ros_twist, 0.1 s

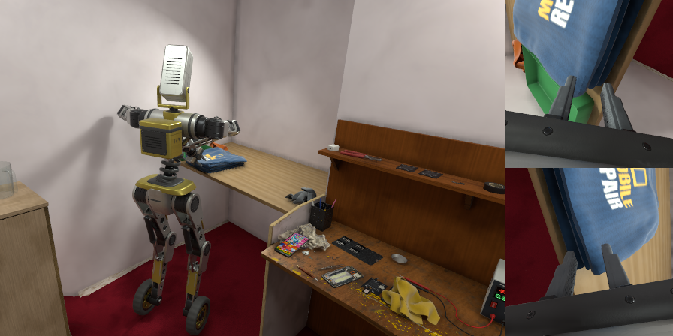R 370 21 900, 74 -14 -66, 61 -28 74, 34. L 447 195 899, 73 -14 -67, -62 28 -74, 34. Base. Camera -1232 -868 1492, 90 31 -32, 34 -94 6

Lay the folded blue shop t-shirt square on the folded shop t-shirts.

right_twist: {linear: {x: -0.011, y: 0.003, z: 0.010}, angular: {x: 0.09, y: 0.27, z: 0.00}}
right_gripper: {position: 0.034}
left_twist: {linear: {x: -0.007, y: 0.005, z: 0.018}, angular: {x: 0.10, y: 0.28, z: 0.00}}
left_gripper: {position: 0.034}
cmd_vel: {linear: {x: 0.000, y: 0.000}, angular: {z: 0.00}}
